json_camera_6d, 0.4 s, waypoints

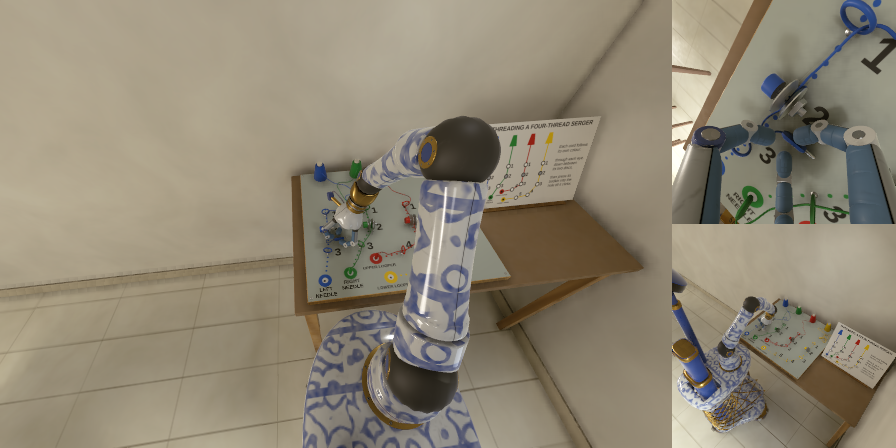R 1 47 808, -37 65 67, 89 4 45, 25, tips 0 -19 132, 17 10 133, -19 11 134. Base. Head -6 51. Camera 1456, 0 -62 -78
{"arm": {"position": [0.001, 0.047, 0.808], "rotation": [-0.263, -0.760, 0.594, 0.893, 0.041, 0.448], "gripper": 0.025, "thumb": [0.000, -0.019, 0.132], "index": [0.017, 0.010, 0.133], "middle": [-0.019, 0.011, 0.134]}, "base": [0.000, 0.000, 0.000], "head": [-0.113, 0.897]}

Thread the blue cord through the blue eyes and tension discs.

{"arm": {"position": [0.001, 0.024, 0.779], "rotation": [-0.263, -0.760, 0.595, 0.893, 0.042, 0.449], "gripper": 0.023, "thumb": [0.000, -0.019, 0.132], "index": [0.017, 0.010, 0.133], "middle": [-0.017, 0.010, 0.132]}, "base": [0.000, 0.000, 0.000], "head": [-0.111, 0.897]}
